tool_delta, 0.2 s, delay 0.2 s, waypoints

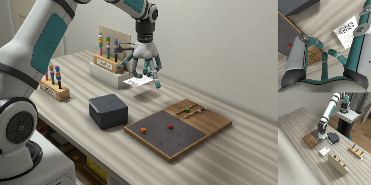R 36 482 1079, 2 100 3, 73 -3 68, 22, tips 0 -19 133, 113 -37 129, 11 15 132, -11 15 132, -112 -37 130. Base. Camera 622, 2 46 89, 100 -3 0

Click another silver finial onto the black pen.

R403559531501500498500t500500500i499500501m500499500r500500500l498500498 B500500500
